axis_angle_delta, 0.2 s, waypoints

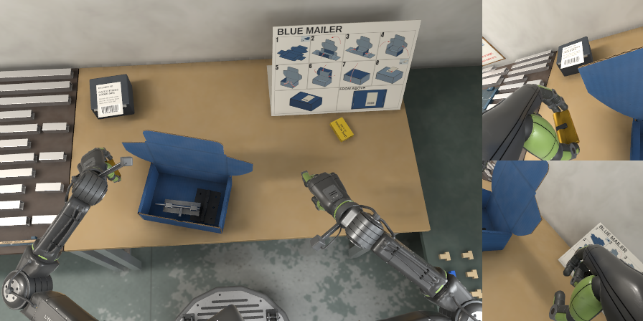R 425 -239 184, 28 13 -95, 86 41 31, 15, tips 17 26 107, 17 68 108, 6 43 74, -10 40 66, -21 39 60. L 543 304 115, 10 -16 -98, -88 -48 -1, 55, tips 15 -11 124, 24 -80 125, 6 -82 125, -10 -42 56, -22 -42 51. Base. Camera 108 -43 1290, 35 -2 -94, -5 -100 0

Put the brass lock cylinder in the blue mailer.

right position: 0.0 0.0 0.0; rotation: -0.25 -0.97 -0.06 0.1; gripper: 1.5; thumb: 0.0 -0.1 0.0; index: 0.0 0.0 0.0; middle: 0.0 0.0 0.0; ring: 0.0 0.1 0.0; little: 0.0 0.0 0.0
left position: -3.8 -3.3 1.3; rotation: 0.01 0.04 -1.00 8.3; gripper: 4.1; thumb: 0.3 -2.3 -0.3; index: -0.2 1.6 -0.2; middle: -0.1 0.5 -0.1; ring: 0.0 0.1 0.1; little: 0.0 0.0 0.0
base: 0.0 0.0 0.0
